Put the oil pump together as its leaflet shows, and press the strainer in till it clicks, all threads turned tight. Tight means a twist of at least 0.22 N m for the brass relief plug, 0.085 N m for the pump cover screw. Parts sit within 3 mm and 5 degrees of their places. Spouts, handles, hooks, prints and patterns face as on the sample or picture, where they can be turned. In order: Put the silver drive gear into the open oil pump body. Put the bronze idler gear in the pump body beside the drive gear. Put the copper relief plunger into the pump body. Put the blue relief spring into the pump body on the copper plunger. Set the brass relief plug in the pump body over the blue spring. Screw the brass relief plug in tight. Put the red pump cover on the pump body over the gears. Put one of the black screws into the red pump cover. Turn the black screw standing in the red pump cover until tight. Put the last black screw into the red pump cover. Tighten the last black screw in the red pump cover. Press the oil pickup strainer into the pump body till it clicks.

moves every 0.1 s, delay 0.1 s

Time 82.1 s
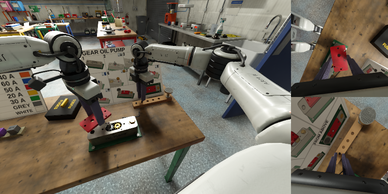C541 R496601361500600500566500425020e561533325 L453585313500600500422500562060e409513252

L514500500500518500500
L514500500500518500500
L514501500500518500500
L514502500500518500500
L513502500500516500500
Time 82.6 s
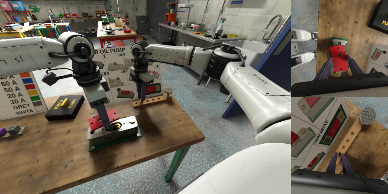C541 R496601361500600500566500425020e561533325 L461585313500600500449500586060e413515255

L511503500500514500500
L508504500500510500500
L506505500501505500500
L504503500
L501501500
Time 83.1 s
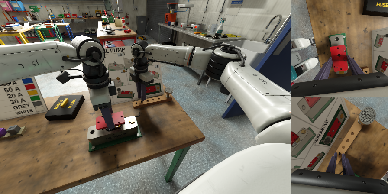C541 R496601361500600500566500425020e561533325 L466588313500600500469500595060e416517257

hold
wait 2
L500500500
L501502501499501500500
L502504501
L501504500500500500500
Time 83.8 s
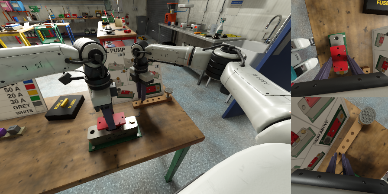C541 R496601361500600500566500425020e561533325 L467589313500600500470500595060e416517258

L500504499
L500505500
L500505500
L500504500
L500504500
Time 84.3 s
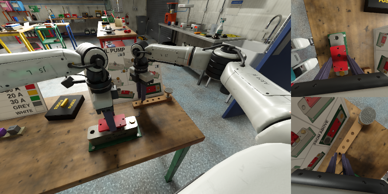C541 R496601361500600500566500425020e561533325 L467592313500600500470500595060e416519258

L500504500
L500505500
L500505500
L500504500
L500504500
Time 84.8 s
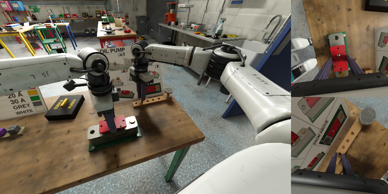C541 R496601361500600500566500425020e561533325 L467594313500600500470500595060e416520258

L500504500
L500504500
L500504500
L500506500
L500504500
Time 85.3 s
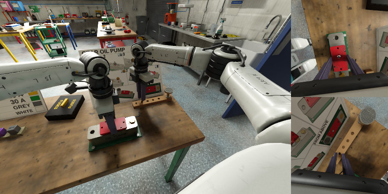C541 R496601361500600500566500425020e561533325 L467597313500600500470500595060e416521259

hold
hold
L500500500
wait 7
L500500500500500500514
hold
hold
hold
hold
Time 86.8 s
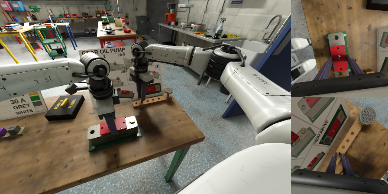C541 R496601361500600500566500425020e561533325 L467597313500600500470500595063e416522259

hold
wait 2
R500504500 L500494500
R500508500 L498487498
R500511500 L491479493
R500511500 L483475486
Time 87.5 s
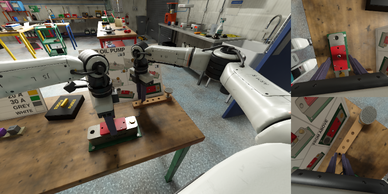C541 R496603361500600500566500425020e561534325 L467594313500600500470500595074e415520258

R500510500 L472480478
R500508500 L464489472
L460496469
R500500500500500500480 L459499468
L459500468
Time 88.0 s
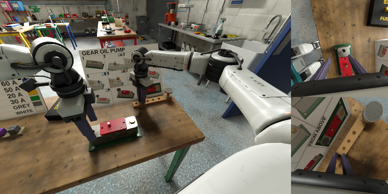C541 R496608361500600500566500425020e561536325 L451586300500600501470499595074e399516245

L459500469e470500461
L459501469
L460500468
L460500468
L460500469
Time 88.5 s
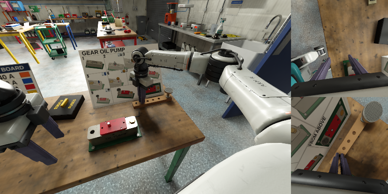C541 R496607361500600500566500425008e561536325 L428586282500600501470499595074e382517222

L459500469
L460500469e489507455
L464500471e493506459
L469500476
R500500500 L477500482
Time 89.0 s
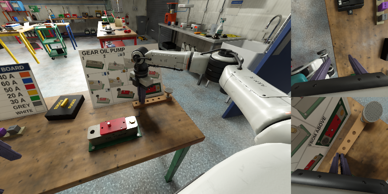C541 R496607361500600500566500425008e561536325 L406586265500600501470499595074e374522197

L485500488
L493500495
L498500499
hold
hold
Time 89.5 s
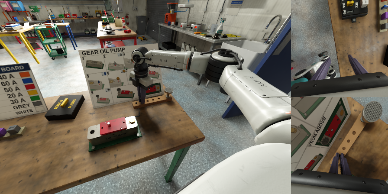C541 R496607361500600500566500425008e561536325 L399586260500600500470500595074e373525189

R500495500
R500487500500499500500
R500476500500496500500
R500468499500493500500
R498458497500488500500
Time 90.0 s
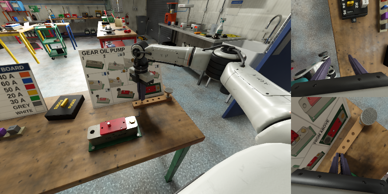C541 R496600361500600500569500428008e561534325 L399586260500600500470500595074e373524189

R494453493500484500500
R486459482500483500500
R478470470499483499500
R472484463500483499500
R468494459500483500500
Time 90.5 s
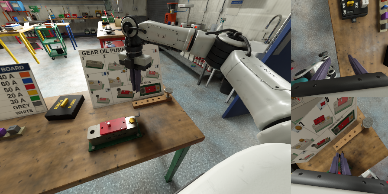C541 R488579351500600500588500452008e558524324 L399586260500600500470500595074e373524189

R468499458499483500500
R468500458499483500500
R468500458499483501500
R468501458500483501500
R468503458500483500500
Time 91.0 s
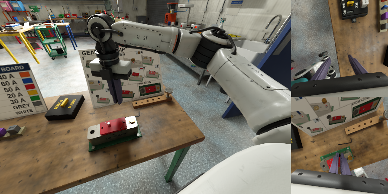C541 R470578328500600500599500483008e546523323 L399586260500600500470500595074e373524189

R469506460500483500500
R474515467499485500500e477504494
R481523476499487501500e482508496
R489523487500491501500
R496518495500495501500
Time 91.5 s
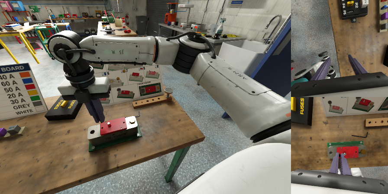C541 R456586310500600500599500512008e531524320 L399586260500600500470500595074e373524189

R499510499
hold
R501500500500500500500
hold
hold
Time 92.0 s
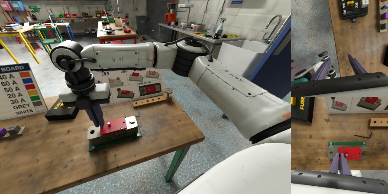C541 R456590309499600500599501515008e530527320 L399586260500600500470500595074e373524189

hold
R500501500
R501502500
R501504500
R500505500
R500506500
R500505500
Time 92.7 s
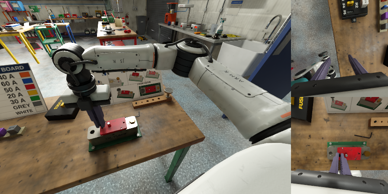C541 R456591309500600500599500515008e531528320 L399586260500600500470500595074e373524189

R500505500
R500505500
R500504500
R500502500
hold
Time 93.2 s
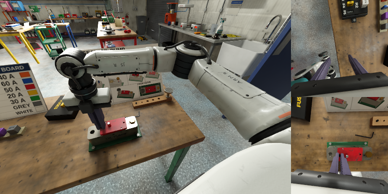C541 R456594309499600500599501515008e531529320 L399586260500600500470500595074e373524189

hold
R500500501500517500500
R500500501500535500500
R500500501500541500500
R500500501500541499500
R500500501500541499500
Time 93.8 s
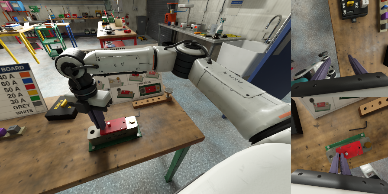C541 R456594309499600500596501473008e531529320 L399586260500600500470500595074e373524189

R500500501500541500500
R500500501500541500500
R501500501500539500510
R501500501500524500506
R501500501500509500500
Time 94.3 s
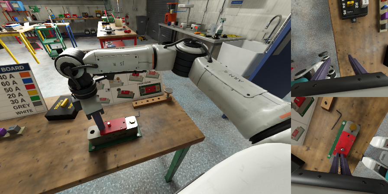C541 R456594309499600500550500413008e531527320 L399586260500600500470500595074e373524189

hold
hold
hold
hold
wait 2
R500500499500477500500
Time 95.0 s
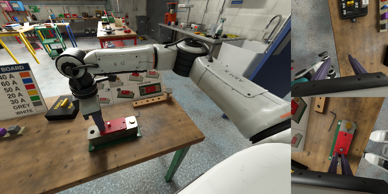C541 R456594310499600500543500410014e531527320 L399586260500600500470500595074e373524189

R500500499500454500500
R500500500500446500500
R499500500500446500500
R499499500501446500500
R500500501501446500500
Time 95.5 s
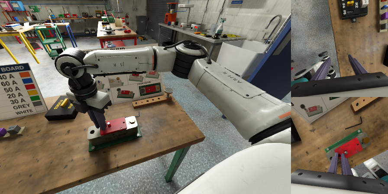C541 R456594309500600499597500474014e531529320 L399586260500600500470500595074e373524189

R500500501500446500500
R500500500500446500500
R500500499500446501500
R500500500500446500500
R500500501500446500500
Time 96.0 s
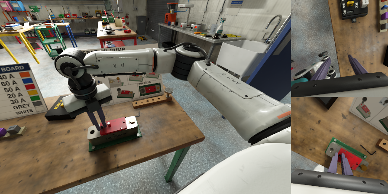C541 R456594309500600500571500570014e531530320 L399586260500600500470500595074e373524189

R500500500500446500500
R500500500500446500500
R500500500500446500500
R500500500500447500500
R500500500500447500500
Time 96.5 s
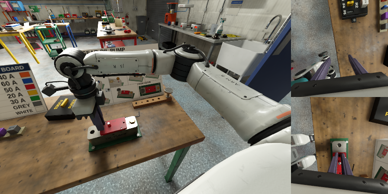C541 R456594309500600500476500597014e530532320 L399586260500600500470500595074e373524189

R500500500500446500500
R500500500500446500500
R500500500500446500500
R500500500500446500500
R500500500500446500500
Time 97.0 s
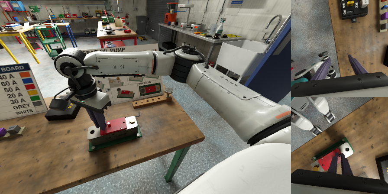C541 R456594309500600500404500529014e530533320 L399586260500600500470500595074e373524189

R500500500500446500500
R500500500500446500500
R500500500500446500500
R500500500500446500500
R500500500500450500500
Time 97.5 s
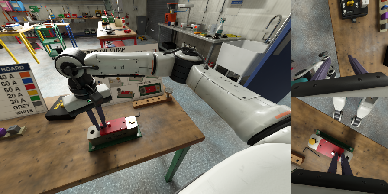C541 R456594309500600500427500432014e530534320 L399586260500600500470500595074e373524189

R500500500500469500500
hold
hold
R500500500500500500486
hold
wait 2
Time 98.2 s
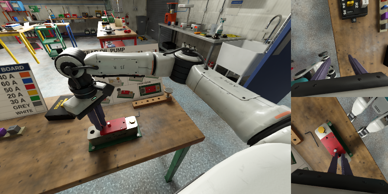C541 R456594309500600500457500410014e530534320 L399586260500600500470500595074e373524189

hold
hold
R500500500500504500500
R500500500500522500500
R500500500500542500500
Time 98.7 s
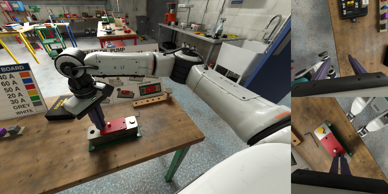C541 R456594309500600500451500413008e530534320 L399586260500600500470500595074e373524189

R500500500500552500500
R500500500500554500500
R500500500500554500500e501495500
R500500500500554500500
R500500500500554500500
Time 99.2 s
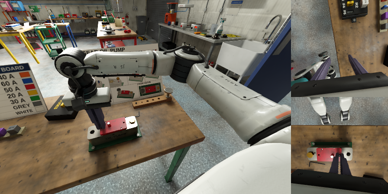C541 R456594309500600500400500494008e530533320 L399586260500600500470500595074e373524189

R500500500500553500500
R500500500500553500500
R500500500500554500500
R500500500500554500500
R500500500500554500500
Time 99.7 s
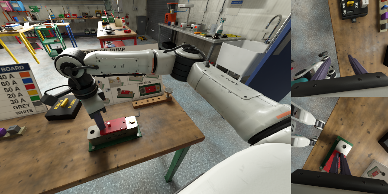C541 R456594309500600500443500582008e530532320 L399586260500600500470500595074e373524189

R500500500499554500500
R500500500499554500500
R500500500500554500500
R500500500500554500500
R500500501500554500500
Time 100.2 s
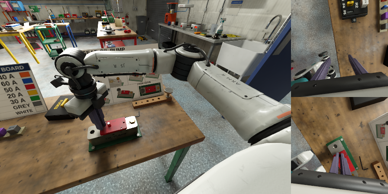C541 R456594309500600500542500591008e531531320 L399586260500600500470500595074e373524189

R500500501500554500500
R500500501500554500500
R500500501500554500500
R500500501500554500500
R500500501499554500500e499493499
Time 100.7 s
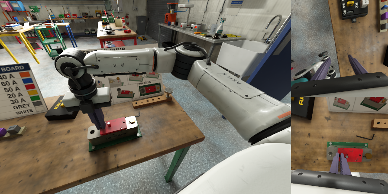C541 R456594309500600500600500510008e531530320 L399586260500600500470500595074e373524189

R500500501499554500500
R500500501500554500500
R500500501500554500500
R500500501500551499510
R500500501500532499506
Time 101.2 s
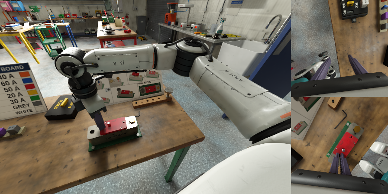C541 R456594309499600500559500420008e531527320 L399585260500600500470500595074e373524189

R500500501500511500500
hold
R500500500500500500500
R500500499
hold
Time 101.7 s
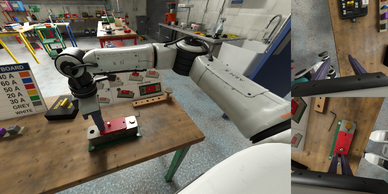C541 R456594309500600500543500410014e531526320 L399586260500600500470500595074e373524189

hold
hold
R500500500500477500500
R500500500500454500500
R500501500500447500500
R500501500500446500500
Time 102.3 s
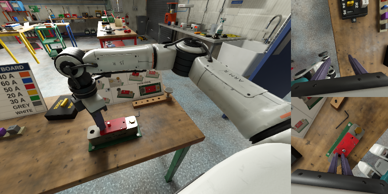C541 R456594309500600500578500437014e531527320 L399586260500600500470500595074e373524189

R500500500500446501500
R500500500500446501500
R500500500501446500500
R500500500501446500500
R500500500500446500500
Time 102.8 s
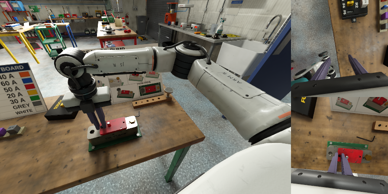C541 R456594309500600500594500535014e530529320 L399586260500600500470500595074e373524189

R500500500500446500500
R500500500500446500500
R500500500500446500500
R500500500500446500500
R500500500500446500500
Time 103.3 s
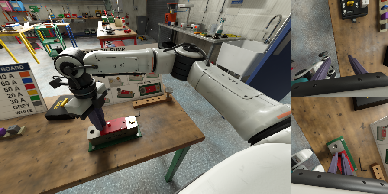C541 R456594309500600500517500599014e530531320 L399586260500600500470500595074e373524189

R500500500500446500500
R500500500500446500500
R500500500500446500500
R500500500500446500500
R500500500500446500500
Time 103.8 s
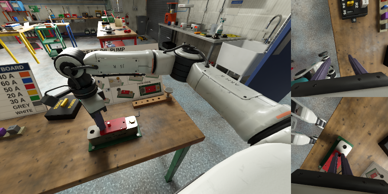C541 R456594309500600500424500565014e530532320 L399586260500600500470500595074e373524189

R500500500500446500500
R500500500500446500500
R500500500500446500500
R500500500500446500500
R500500500500447500500
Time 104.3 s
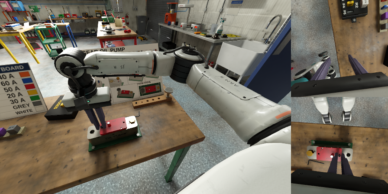C541 R456594309500600500406500467014e530533320 L399586260500600500470500595074e373524189

R500500501500447500500
R500500500500450500500
R500500500500469500500
R500500500500489500500
hold
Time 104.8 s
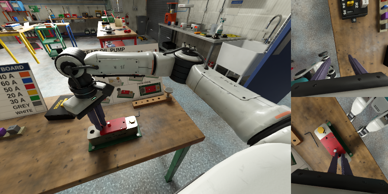C541 R456594309500600499457499410014e530534320 L399586260500600500470500595074e373524189

R500500500500500500486
hold
hold
hold
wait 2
R501500500501504500500
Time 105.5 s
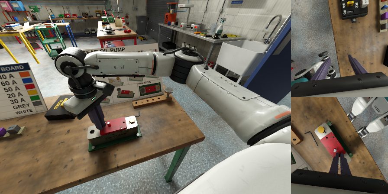C541 R456594309500600499457499410008e530534320 L399586260500600500470500595074e373524189

R501500500501523500500
R501500500500543500500
R500500500499551500500
R500500500499553500500
R500500500499554500500e500496500
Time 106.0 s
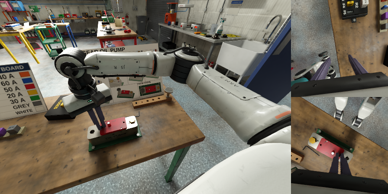C541 R456594309499600500417500445008e530533320 L399586260500600500470500595074e373524189

R500500500500554500500
R500500500500554500500
R500500500500554500500
R500500500499554500500
R500500500499554500500
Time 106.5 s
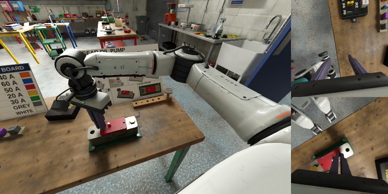C541 R456594309500600500410500544008e530533320 L399586260500600500470500595074e373525189

R500500500500554500500
R500500500500554500500
R500500500500554500500
R500500500500554500500
R500500500500554500500
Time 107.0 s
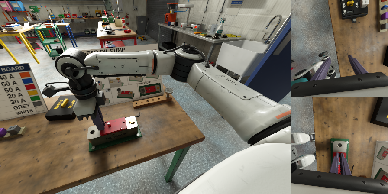C541 R456594309500600500492500600008e530532320 L399586260500600500470500595074e373525189

R500500500500554500500
R500500500500554500500
R500500500500554500500e499493499
R500500500499554500500
R500500501499554500500
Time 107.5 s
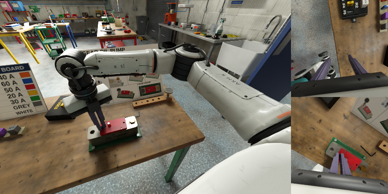C541 R456594309500600500582500557008e531530320 L399586260500600500470500595074e373525189

R500500501500554500500
R500500501500554500500
R500500500500554500500
R500500500500554499500
R500500500500553499500
